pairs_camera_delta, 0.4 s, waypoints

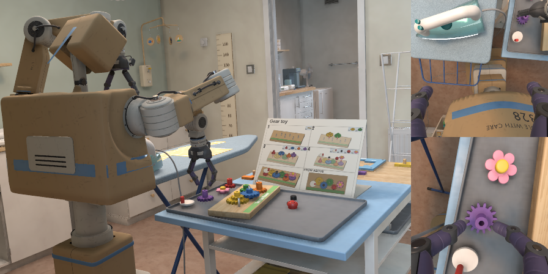R -6 170 1646, 13 96 26, 89 1 -46, 36, tips 0 -26 146, 0 26 147. L -302 -141 1562, 7 99 15, 86 2 -51, 126, tips 0 75 146, 0 -74 147. Base. Camera 489, -7 -99 -15

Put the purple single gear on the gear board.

R: position x=+2 y=+9 z=-1 grip=+1 thumb thumb_x=+0 thumb_y=+0 thumb_z=+0 index index_x=+0 index_y=+0 index_z=+0 | L: position x=+0 y=+0 z=+0 rotation rx=+0.1 ry=+0.0 rz=+0.1 | base forward=+0 left=+0 turn_left=+0.0
